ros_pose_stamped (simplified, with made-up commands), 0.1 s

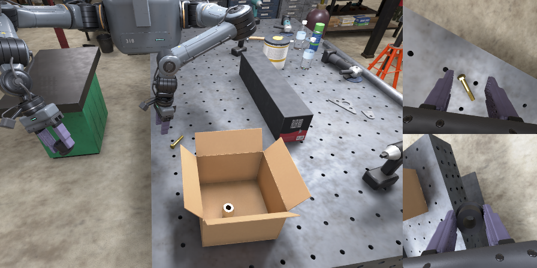R 649 -237 277, 26 33 -91, -8 -93 -37, 44. L 429 49 141, -3 -18 -98, -94 -34 9, 52. Base. Camera 1236 123 811, -74 8 -67, 11 99 0
right_pose: {position: {x: 0.6492, y: -0.2372, z: 0.2768}, orientation: {x: -0.974, y: 0.063, z: -0.121, w: 0.180}}
right_gripper: {position: 0.0437}
left_pose: {position: {x: 0.4292, y: 0.0486, z: 0.1415}, orientation: {x: 0.818, y: -0.569, z: 0.040, w: 0.080}}
left_gripper: {position: 0.0521}
base: {forward: 0.0000, left: 0.0000, turn_left: 0.000}

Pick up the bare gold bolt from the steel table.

right_pose: {position: {x: 0.6492, y: -0.2373, z: 0.2769}, orientation: {x: -0.974, y: 0.063, z: -0.122, w: 0.180}}
right_gripper: {position: 0.0400}
left_pose: {position: {x: 0.4285, y: 0.0557, z: 0.1306}, orientation: {x: 0.855, y: -0.517, z: -0.003, w: 0.054}}
base: {forward: -0.0001, left: 0.0000, turn_left: 0.000}
